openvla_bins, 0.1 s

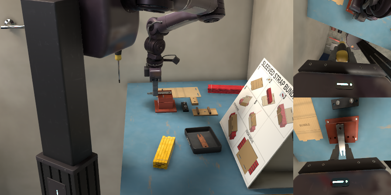R 37 -25 1646, 2 88 47, 1 47 -88, 19. L -119 -211 1592, 2 92 40, 30 37 -88, 29. Base. Camera 707, -2 -92 -40

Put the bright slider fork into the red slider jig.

128 129 127 129 128 128 0 128 128 128 128 128 128 0 128 128 128
